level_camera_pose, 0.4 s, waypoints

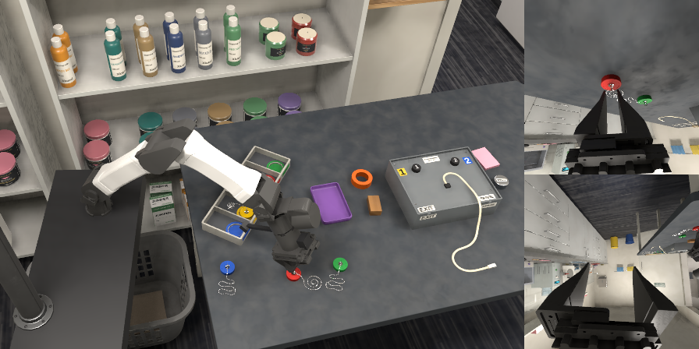R -156 1067 262, 85 52 9, -2 -14 99, 75. L 108 1215 746, 43 87 -24, 47 0 88, 19. Camera 1254, 2 76 65, 100 -3 0
R461767316585552509498486599075 L527804436543587476547500588019

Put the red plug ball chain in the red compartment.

L528806436544587476547500588019
